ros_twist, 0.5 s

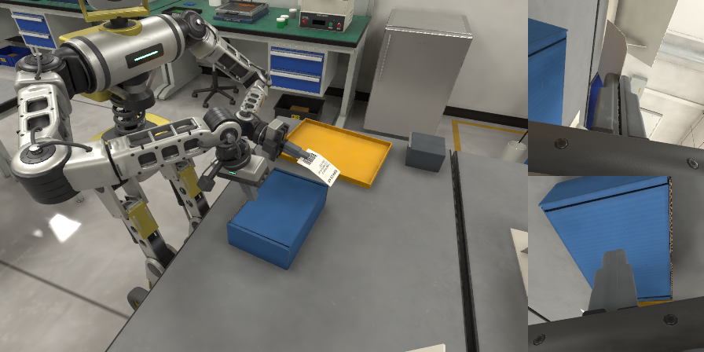R 489 -86 188, 12 26 -96, -99 -4 -14, 0. L 509 144 165, 98 3 -21, 21 1 98, 0. Base. Camera 807 -544 702, -41 65 -64, 85 53 1

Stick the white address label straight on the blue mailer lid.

right_twist: {linear: {x: 0.104, y: 0.023, z: -0.018}, angular: {x: 0.02, y: 0.06, z: 0.06}}
right_gripper: {position: 0.000}
left_twist: {linear: {x: -0.073, y: -0.192, z: -0.037}, angular: {x: 0.00, y: 0.00, z: 0.04}}
left_gripper: {position: 0.000}
cmd_vel: {linear: {x: 0.000, y: 0.000}, angular: {z: 0.000}}
